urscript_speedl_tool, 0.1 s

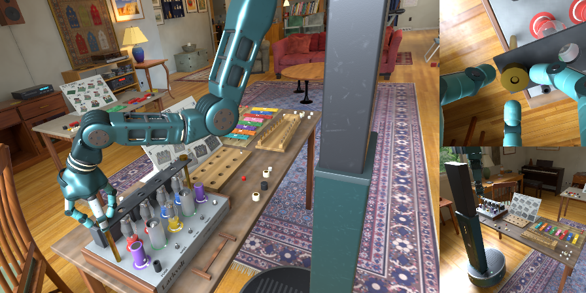R -344 414 493, 0 100 1, 99 -1 13, 39, tips 0 -28 152, 24 14 153, -24 14 152. Base. Camera 627, -6 45 89, 99 12 0

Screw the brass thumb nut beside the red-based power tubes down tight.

speedl(in_tool([0.023, -0.014, 0.013, 0.03, 0.06, -0.18]), a=5)
rq_move(188)
set_thumb([0.000, 0.000, 0.000])
set_index([0.000, 0.000, 0.000])
set_middle([0.000, 0.000, 0.000])
set_base([0.000, 0.000, 0.00])
